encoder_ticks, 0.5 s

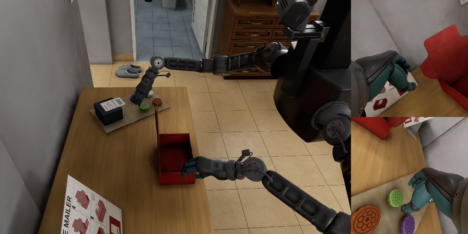R joints 34 46 -19 71 72 -66 -65, 638 -443 84, 22 -17 -96, 58 82 -1, 66, tips 15 6 124, 21 87 125, 4 87 125, -12 88 122. L joints 26 73 -39 135 20 -39 64, 513 192 234, 47 -28 -84, -82 23 -53, 35, tips 15 -22 124, 21 -72 125, 4 -73 125, -12 -75 122. Torso joints 279. Base. Camera 710 764 1017, -16 -73 -66, -98 18 5
2438,2567,1834,2854,2867,1297,1311,66,15,6,124,21,87,125,4,87,125,-12,88,122,2344,2876,1605,3585,2271,1610,2772,35,15,-22,124,21,-72,125,4,-73,125,-12,-75,122,279,0,0,2048

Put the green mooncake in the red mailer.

2397,2546,1835,2823,2868,1347,1267,66,15,6,124,21,87,125,4,87,125,-12,88,122,2344,2875,1605,3585,2271,1609,2771,40,15,-20,124,21,-75,125,4,-74,125,-12,-75,122,279,0,0,2048
